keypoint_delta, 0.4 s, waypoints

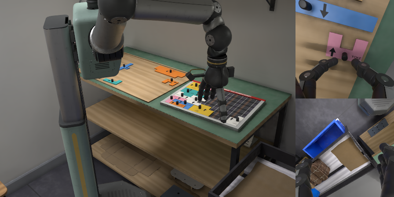R 193 533 907, 0 100 0, -20 0 98, 126, tips 0 -75 145, 23 74 147, 0 74 147, -23 74 147. L -363 819 2165, 0 100 0, -82 0 57, 25, tips 0 22 144, 23 -103 129, 0 -21 146, -23 -102 129. Base. Camera 873, -2 48 88, 100 5 0

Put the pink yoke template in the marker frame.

R500500500500500500500500500i500500500m500500500r500500500 L501519499496500503504500498t500500500i500500500m500499500r500500500 B500500500
